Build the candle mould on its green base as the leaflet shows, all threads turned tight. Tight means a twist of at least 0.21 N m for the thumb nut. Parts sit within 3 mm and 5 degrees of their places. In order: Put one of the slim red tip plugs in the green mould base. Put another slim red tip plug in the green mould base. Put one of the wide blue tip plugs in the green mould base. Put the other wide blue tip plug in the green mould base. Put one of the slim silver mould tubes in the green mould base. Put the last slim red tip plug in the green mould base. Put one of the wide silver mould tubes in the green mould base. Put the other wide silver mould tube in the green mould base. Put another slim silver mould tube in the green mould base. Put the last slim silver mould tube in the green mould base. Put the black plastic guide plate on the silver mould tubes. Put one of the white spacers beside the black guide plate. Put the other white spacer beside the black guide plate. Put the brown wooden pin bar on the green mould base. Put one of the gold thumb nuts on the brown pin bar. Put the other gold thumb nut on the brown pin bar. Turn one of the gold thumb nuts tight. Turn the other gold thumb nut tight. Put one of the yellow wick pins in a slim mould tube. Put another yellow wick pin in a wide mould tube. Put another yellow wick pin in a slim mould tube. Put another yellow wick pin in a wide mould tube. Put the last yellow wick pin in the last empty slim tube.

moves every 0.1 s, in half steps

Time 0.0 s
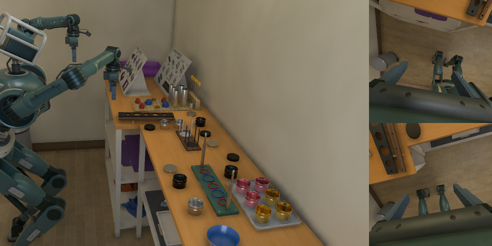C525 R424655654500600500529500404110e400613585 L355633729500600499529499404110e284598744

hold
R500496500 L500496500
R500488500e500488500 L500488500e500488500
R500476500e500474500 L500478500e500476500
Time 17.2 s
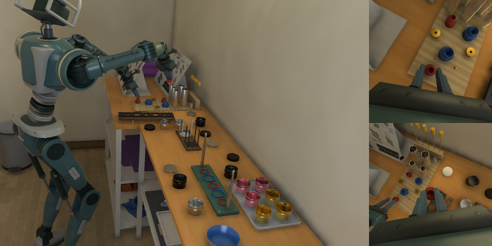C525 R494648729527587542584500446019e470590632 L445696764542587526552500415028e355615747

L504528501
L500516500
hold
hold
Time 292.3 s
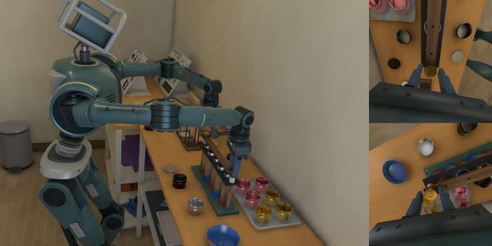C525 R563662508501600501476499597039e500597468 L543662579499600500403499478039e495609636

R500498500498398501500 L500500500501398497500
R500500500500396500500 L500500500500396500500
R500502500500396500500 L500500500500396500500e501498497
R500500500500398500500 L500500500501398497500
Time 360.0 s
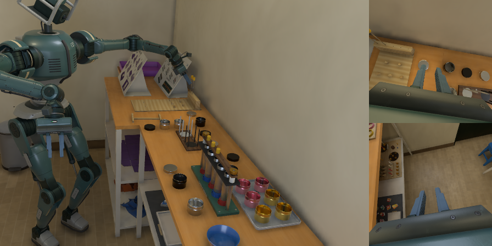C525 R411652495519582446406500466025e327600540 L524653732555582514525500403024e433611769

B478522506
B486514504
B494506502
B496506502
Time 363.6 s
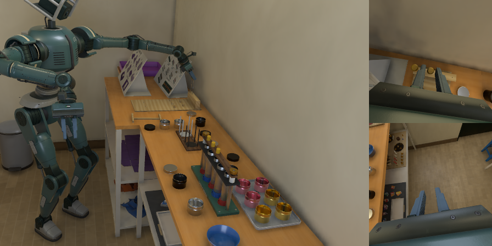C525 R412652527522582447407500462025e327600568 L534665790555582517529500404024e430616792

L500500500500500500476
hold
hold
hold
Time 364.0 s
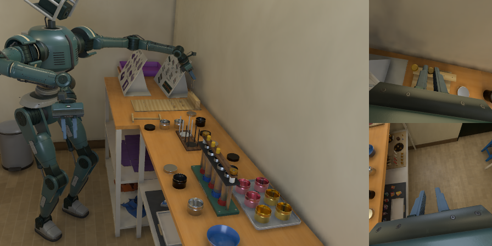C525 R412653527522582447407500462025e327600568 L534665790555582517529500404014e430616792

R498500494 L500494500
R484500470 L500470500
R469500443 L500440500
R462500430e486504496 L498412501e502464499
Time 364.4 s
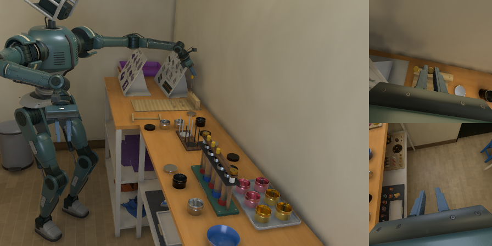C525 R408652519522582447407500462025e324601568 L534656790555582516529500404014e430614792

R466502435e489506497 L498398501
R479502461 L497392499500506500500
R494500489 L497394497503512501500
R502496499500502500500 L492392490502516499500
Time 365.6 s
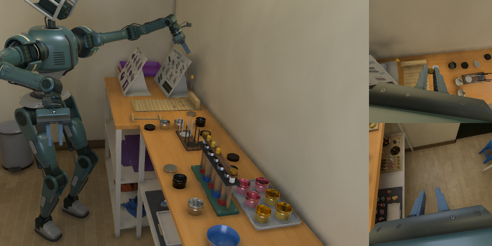C525 R405652511521582447407500463025e323602567 L519615753557582498495501400014e429600792

L460498397500518500500
L459500395498518501500
L460500397498518501500e513494477
L459498395500518500500e515486470
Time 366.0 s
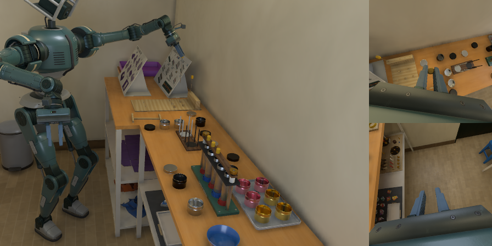C525 R405653511521582447407500463025e323602567 L510615730556582490481500402014e432599788

L460496397500516500500
L460498397500516500500
L460498397498518501500
L460500397498518501500
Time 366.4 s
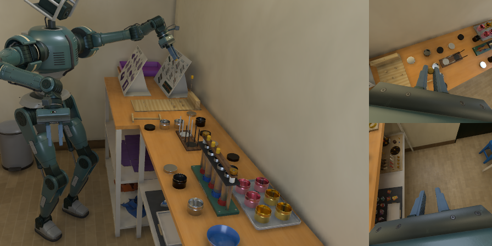C525 R405652511521582447407500463025e323602567 L501614707555582482469500405014e436597779

L460500397500518500500e519488448
L460498397500518500500e515484444
L457496396500518500500e515488438
L460498397500516500500e512488435
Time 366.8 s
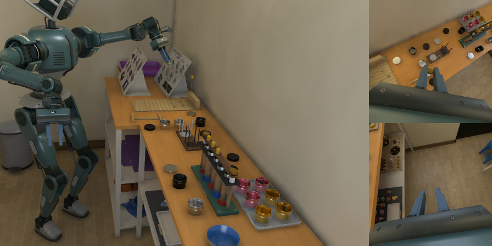C525 R405652511521582447407500463025e323602567 L492614684552582475456500410014e440595766

L461498399500516500500
L459498400500518500500
L458498398498518501500
L460498397498516501500
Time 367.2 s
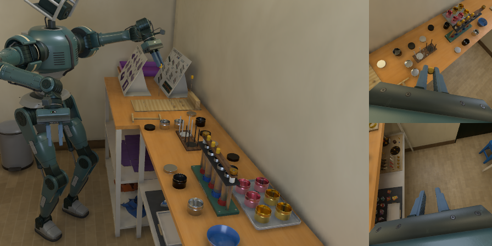C525 R405652511521582447407500463025e323602568 L483614661547582469445500417014e442593750

L460498397500516500500e493488422
L458496398499518498500e489486422
L459496402499518498500e485492423
L465498413500514500500e483496428
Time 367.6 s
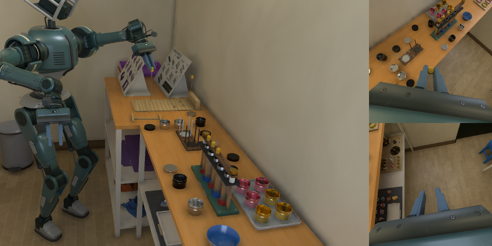C525 R405652511521582447407500463025e323602567 L475613639543582463435500424014e440590732

L473498431500510500500e482496445
L486500463
L495500491498502501500
hold
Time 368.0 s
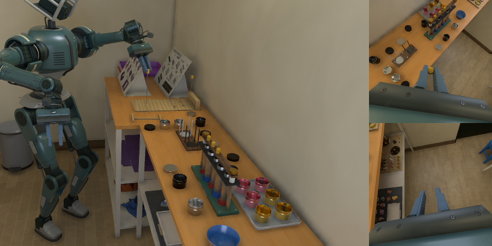C525 R405653511521582447407500463025e323602567 L472613632542582461432500427014e437590724

hold
hold
B500500503
B500500509
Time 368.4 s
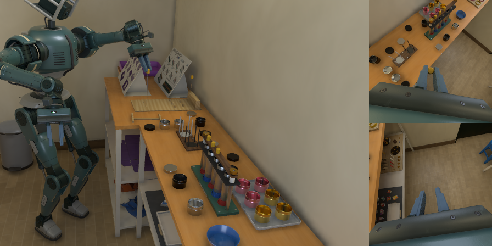C525 R406653512522582447407500462025e323602567 L472613633542582461432500426014e437590725

B500500515
B500499521
B500499527
B501500533
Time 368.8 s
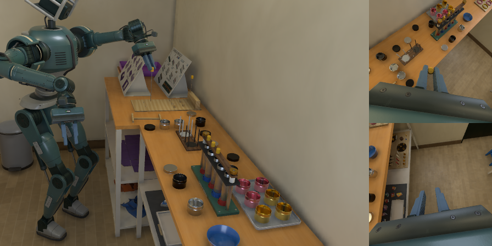C525 R419653517525582449410500456025e332602567 L477613643545582464438500422014e436590731

B501500539
L503500501 B500500544
B500499549
B500499553
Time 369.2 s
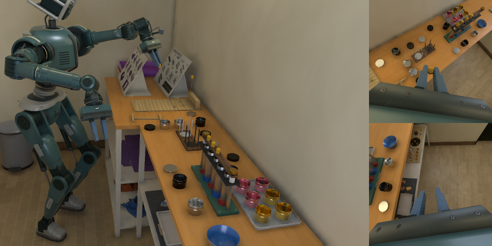C525 R445652532532582453417500444025e350602568 L484613664549582471450499414014e431590745

B500499558
B500500563
B501500566
B501499570
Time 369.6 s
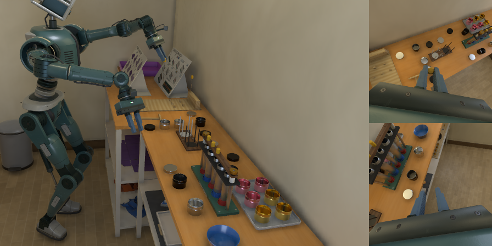C525 R476652557541582460430500428025e375602574 L488613695554582481468499405014e421590763

L500500500502500499500 B500499574
B500499576
B501499577
L500500500 B501499580
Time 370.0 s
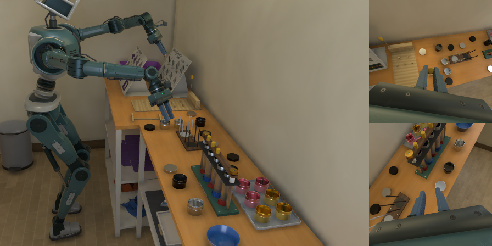C525 R506653596549582471449500414025e404602588 L485613732557582495491500400014e404590781

B500499582
B500499582
B501499582
B501499584
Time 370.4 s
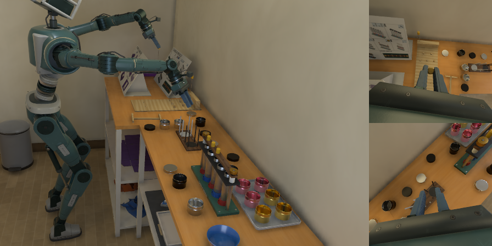C525 R527653643555582485473500404025e430602609 L472613770556582510517500401014e381590797

B500499583
B500499582
B501499581
B501499579
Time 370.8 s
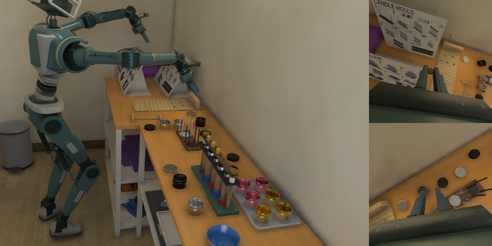C525 R536652694557582499498500400025e450602637 L451613803552582524541500409015e355590806

B500500576
B500500573
B501499571
B501499568
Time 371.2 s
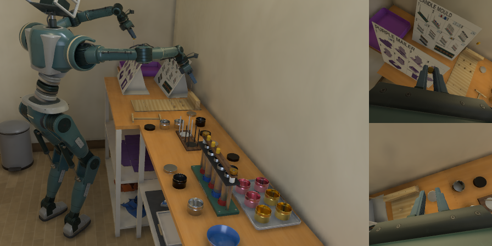C525 R532652741556582512521500402025e462602666 L424613827546582534561500420014e331590809

B500499563
B500499559
B500500555
B500500550
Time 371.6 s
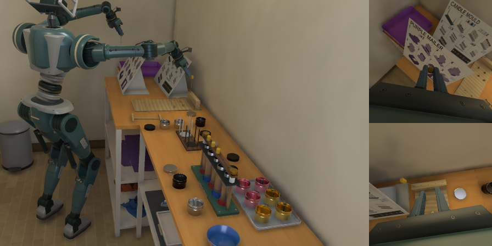C525 R522653775553582522538500407025e466602691 L401613842538582542574500433015e311590807

B500499545
B501499539
B501500534
B500500528
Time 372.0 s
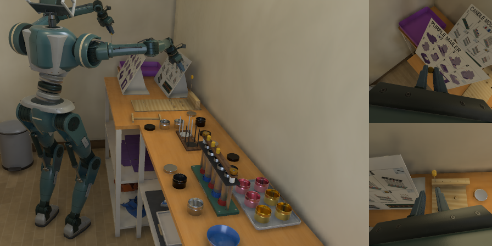C525 R512653797550582528548500412025e467602708 L384613849533582547581500442015e298590803

B500500523
B500500517
B500500510
hold
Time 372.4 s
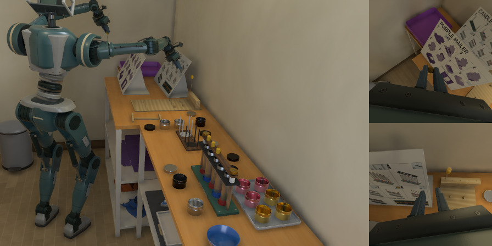C525 R507653805549582530552500415025e466602715 L377613851531582548584500446015e292590801

hold
hold
hold
hold
R525504494
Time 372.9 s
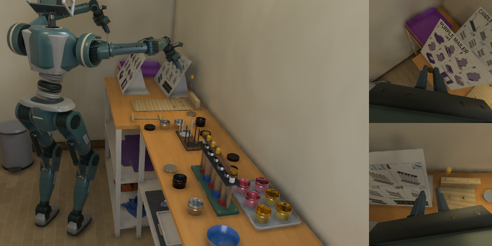C525 R507652805549582530552500415025e466602715 L377613851531582548584500445015e292590801

R553510489
R577514483500498500500
R586516480
R580512482
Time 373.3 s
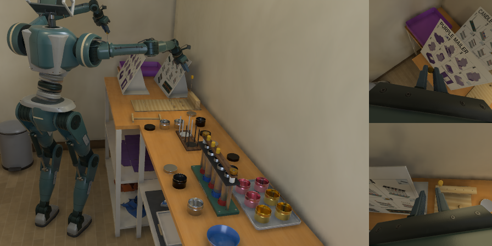C525 R523655802548582530553500415025e466604717 L377613851531582548584500445015e292590801

R561510486
R534506493
hold
R500498500499500498500
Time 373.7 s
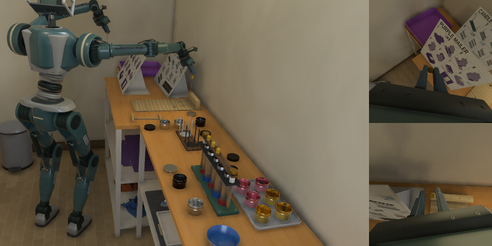C525 R531657800548582531553501415025e465606720 L377613851531582548584500445015e292590801

hold
hold
R497516497
R496530495
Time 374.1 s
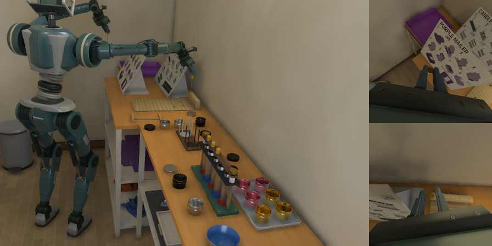C525 R531658800549582530553500415025e465606719 L377613851531582548584500445015e292590801

R497536497
R500532500
R500518500
R498506501
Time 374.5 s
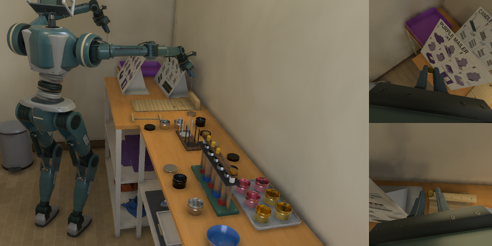C525 R531664800549582530553500415025e465609719 L377613851531582548584500445015e292590801

hold
R500500500
R500500500499498503475
hold
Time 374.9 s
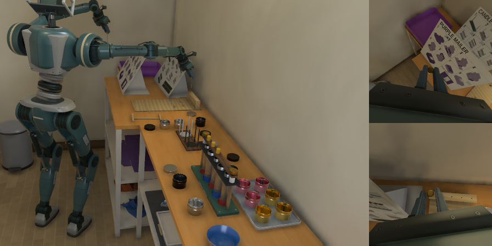C525 R530664800548582530554500416018e465609719 L377613851531582548584500445015e292590801

R500500500500500500500
hold
hold
hold
R502484499 L489500506
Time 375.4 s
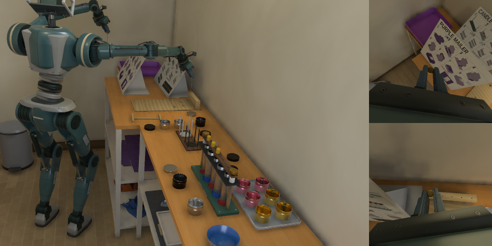C525 R530664800548582530554500416014e465609719 L377613851531582548584500445015e292590801

R502454499 L470500516
R500424500 L447500526
R498402501 L431500533
R495392497 L423500540
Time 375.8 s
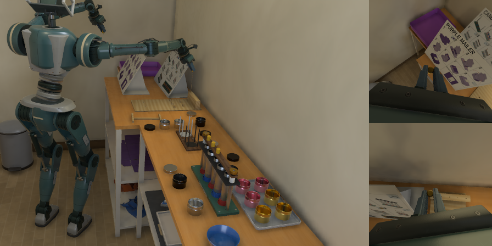C525 R531649799548582531554500416014e465604718 L367613856531582548584500445015e284592802

R490390495 L420500543
R486394490e495456491 L428500536e447504499
R484392489500498500500 L440500530
R475396489 L462498519
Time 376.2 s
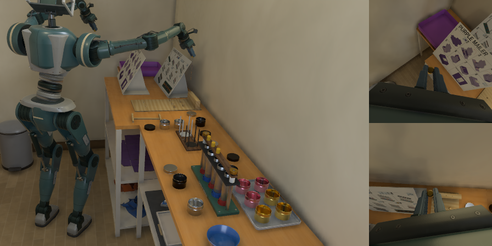C525 R527625797548582531555500416014e464595717 L351613864531582548584500445015e272593802

R467400490500498500500 L484500509
R449410492500496500500
R427426495 L500500500
R411448498500498500500
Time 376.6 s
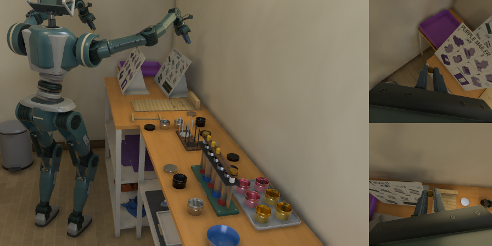C525 R516605795547582532556500417014e463588713 L349613865531582548584500445015e271594802

R398472504
R392490506501496502500
R391498507e499494485
R389502507501498502500e496488495
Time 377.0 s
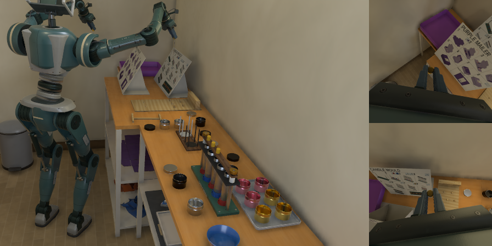C525 R493601795547582533558500419014e464587709 L349613865531582548584500445015e271594802

R389502507501498502500
R387502508501496502500
R389502507
R389502509499498503500
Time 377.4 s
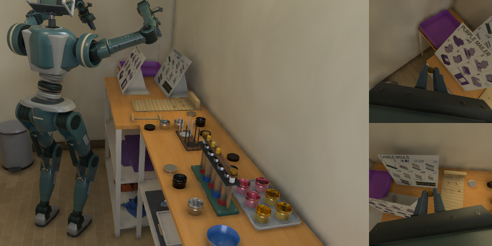C525 R468601796546582535560500420014e462584711 L349613865531582548584500445015e271594802

R388502512499496503500
R390502517e477468539
R393502527500498500500e468464550
R399500538500496500500e461466559
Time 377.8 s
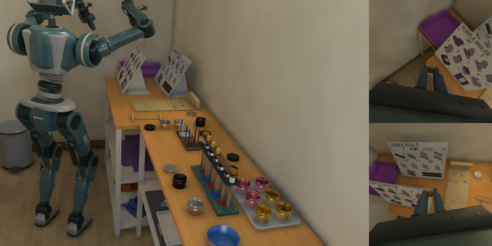C525 R444601800546582535561500421014e457577720 L349613865531582548584500445015e271594802

R403500551
R411500561501496502500
R416502570
R420500577502496499500
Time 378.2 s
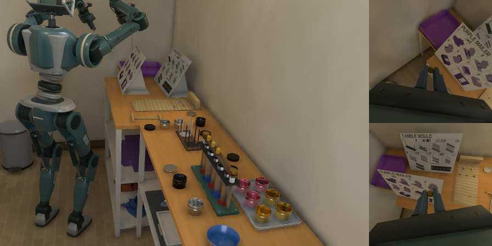C525 R423601813544582535563500422014e445572736 L349613865531582548584500445015e271594802

R424500582
R426500581
R428500581500496500500
R430508580
